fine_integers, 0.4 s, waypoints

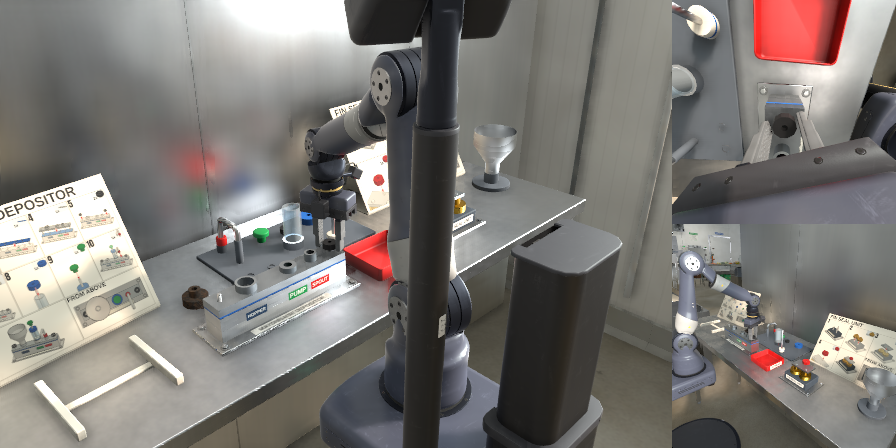R 412 -88 1002, 0 0 -100, -94 -35 1, 38. Base. Camera -495 692 1647, 67 -59 -45, -67 -74 -2
41164,-8808,100201,25720,-17935,-17,3821,0,0,0

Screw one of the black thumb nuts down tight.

41213,-8819,100192,29734,-9889,-70,3821,9,2,-6
